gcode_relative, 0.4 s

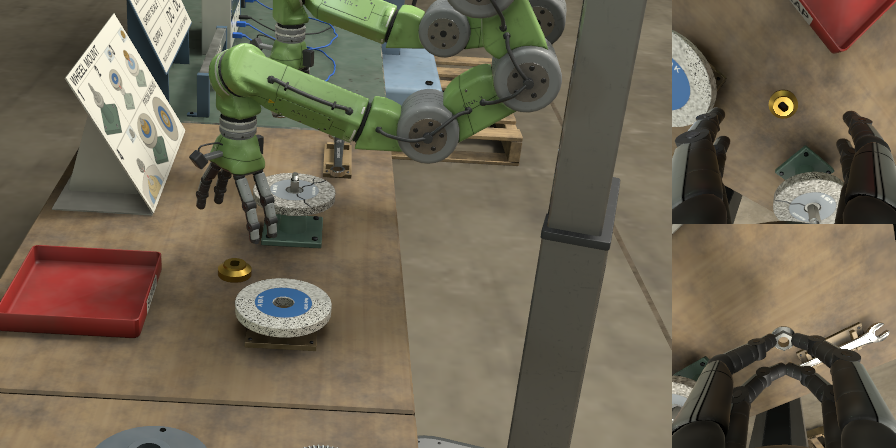R 494 -164 141, 0 0 -100, -20 -98 0, 14, tips 18 -15 146, 18 16 146, -18 7 143, -18 -4 143. L 431 269 113, 1 0 -100, 86 -52 1, 126, tips 18 74 147, 18 -74 146, -18 -74 147, -18 74 147. Base. Camera -144 1710 895, 24 -86 -45, -95 -29 6

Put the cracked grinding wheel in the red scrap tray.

T1 G91 G1 X0.0 Y0.0 Z0.0 A0.0 B0.0 C0.0 S0.3
T2 G91 G1 X-14.1 Y-63.6 Z31.9
